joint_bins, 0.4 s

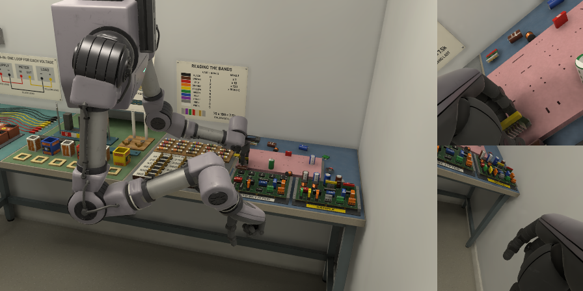R joints -14 2 128 22 -82 -31, 369 -215 156, 1 0 -100, 82 58 1, 27, tips 15 18 124, 23 75 126, 5 43 74, -11 40 66, -27 37 59. L joints 3 16 71 -21 -67 83, 421 502 20, -1 0 -100, -24 -97 0, 23, tips 15 -28 125, 22 -66 126, 5 -66 125, -11 -40 66, -27 -38 59. Torso joints 608. Base. Camera 277 -1120 844, 2 91 -42, 100 -1 3

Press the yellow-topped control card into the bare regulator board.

128 128 128 128 128 128 70 128 128 128 128 128 128 128 128 128 128 128 128 128 128 128 128 128 128 128 128 128 31 128 123 128 127 133 128 128 132 128 128 128 128 128 128 128 128 128 128 128
